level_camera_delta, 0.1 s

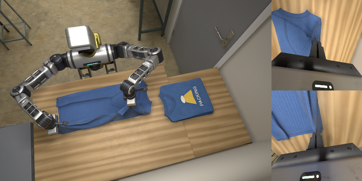R -454 1123 197, 0 100 2, 23 2 -97, 2. L 20 1022 332, 20 98 -8, 3 -9 -100, 3. Base. Camera 1223, 2 93 38, 100 -3 0

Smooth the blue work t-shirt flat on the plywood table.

R498507512504500501499 L494513527503494505497
